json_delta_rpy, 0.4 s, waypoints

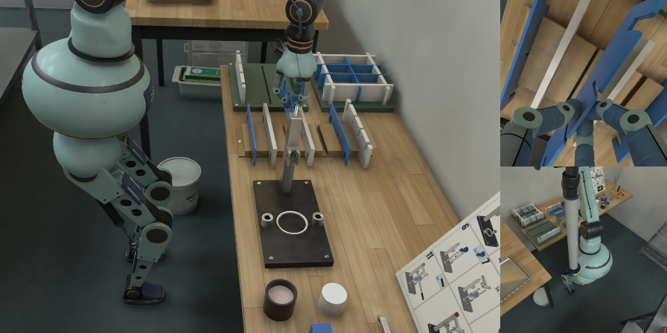R 430 -186 904, 1 0 -100, 100 -4 1, 0, tips 0 -10 146, 5 4 145, -5 4 146. Base. Camera 156 -1203 1556, 14 76 -64, 99 -12 7

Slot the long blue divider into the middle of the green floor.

{"arm": {"position": {"x": -6.3, "y": 148.4, "z": 22.4}, "rotation": {"roll": 3.0, "pitch": 0.3, "yaw": 0.0}, "grip": 0.23, "thumb": {"thumb_x": 0.0, "thumb_y": 26.5, "thumb_z": -18.0}, "index": {"index_x": -29.5, "index_y": -18.3, "index_z": -27.9}, "middle": {"middle_x": 28.8, "middle_y": -18.0, "middle_z": -27.8}}, "base": {"forward": 0.0, "left": -0.2, "turn_left": 0.0}}
